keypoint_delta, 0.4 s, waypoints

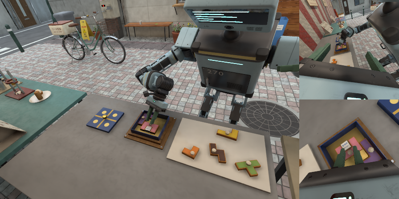R -64 590 593, -44 80 -41, -67 1 74, 25. L 440 304 508, -86 23 47, 52 43 74, 110. Camera 651, -7 61 79, 99 11 0

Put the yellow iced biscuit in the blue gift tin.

R553464490500500499500500498 L500500500
